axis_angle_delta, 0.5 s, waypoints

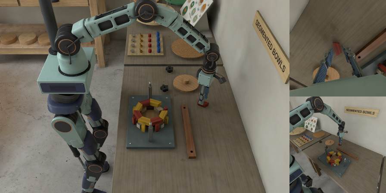R 661 -7 53, 1 0 -100, -51 -86 -1, 41. Base. Camera 367 -1033 1042, -1 72 -69, 100 0 0

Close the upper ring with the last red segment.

position: 0.0 0.1 -2.1; rotation: 0.07 -1.00 0.02 0.1
base: 0.0 0.0 0.0
